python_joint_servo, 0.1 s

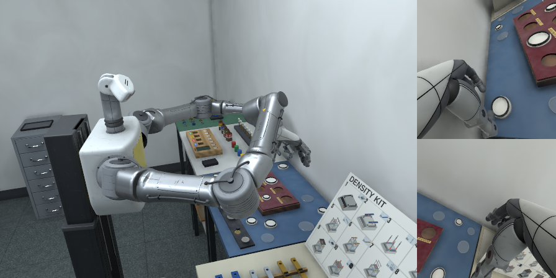R joints 83 51 -46 97 -116 96 -124, 647 -115 274, 0 0 -100, 100 0 0, 104, tips 9 -10 133, 25 112 135, 7 113 135, -11 113 131. L joints 68 59 -62 71 109 -58 -40, 764 337 57, 0 -1 -100, -54 84 -1, 26, tips 15 -22 123, 17 -80 124, 7 -47 80, -11 -43 71. Torso joints 645. Base. Camera 335 -1167 851, 4 91 -40, 100 -7 -6
right.servo_j([1.445, 0.891, -0.804, 1.693, -2.024, 1.677, -2.168])
right.gripper.move(0.104)
right.move_thumb(0.009, -0.010, 0.133)
right.move_index(0.025, 0.112, 0.135)
right.move_middle(0.007, 0.113, 0.135)
right.move_ring(-0.011, 0.113, 0.131)
left.servo_j([1.181, 1.036, -1.086, 1.238, 1.903, -1.013, -0.696])
left.gripper.move(0.026)
left.move_thumb(0.015, -0.022, 0.123)
left.move_index(0.017, -0.080, 0.124)
left.move_middle(0.007, -0.047, 0.080)
left.move_ring(-0.011, -0.043, 0.071)
torso.move(0.645)
base.move(0.000, 0.000, 0.000)

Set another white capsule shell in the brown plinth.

right.servo_j([1.444, 0.891, -0.805, 1.693, -2.025, 1.676, -2.168])
left.servo_j([1.172, 1.033, -1.112, 1.246, 1.909, -0.980, -0.701])
